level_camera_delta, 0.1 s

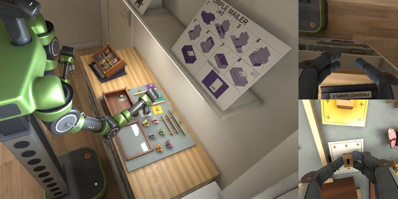R 99 1148 895, 4 100 -8, 40 -9 -91, 14, tips 0 -16 145, 12 15 147, -12 15 147. L -482 1079 1188, 0 100 0, -42 0 91, 28, tips 0 23 146, 12 -22 147, -12 -22 147. Base. Camera 1982, 8 75 66, 99 -11 0

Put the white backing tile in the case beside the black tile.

R500497500500500500487t500510496i500491497m500490496 L500500500500500500501t500500500i500500500m500500500 B500500500
